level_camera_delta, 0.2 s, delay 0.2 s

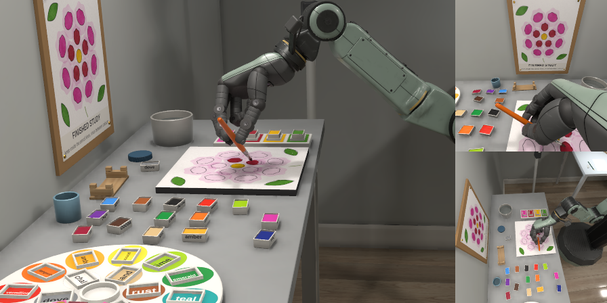R -6 331 1202, -23 82 -52, -89 3 45, 6, tips 19 43 149, 31 66 150, 8 69 150, -14 52 68. Camera 425, -2 29 96, 100 5 0

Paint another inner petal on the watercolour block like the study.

R501492475498499501494t505518494i497488495m500494497r500500500
